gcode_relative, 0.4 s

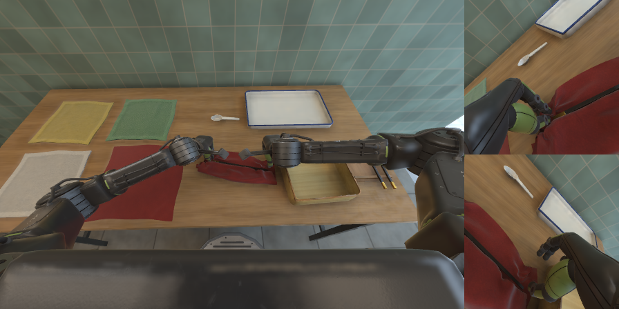R 425 -135 48, 2 -10 -99, 100 1 2, 50, tips 15 14 124, 24 79 126, 7 79 126, -10 40 66, -22 38 59. L 449 87 15, 1 -6 -100, -99 13 -2, 0, tips 15 -37 125, 24 -48 125, 7 -49 125, -10 -41 57, -22 -41 51. Base. Head 0 57. Camera 92 -1 585, 54 0 -84, 0 -100 0

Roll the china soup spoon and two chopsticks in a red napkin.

T1 G91 G1 X0.0 Y0.0 Z0.0 A0.0 B0.0 C0.0 S50.3
T2 G91 G1 X1.9 Y-1.2 Z-1.0 A0.0 B0.0 C0.0 S0.3
T2 M100 (ring) -0.1 -2.1 -1.0
T2 M100 (little) -0.3 -0.9 -1.0
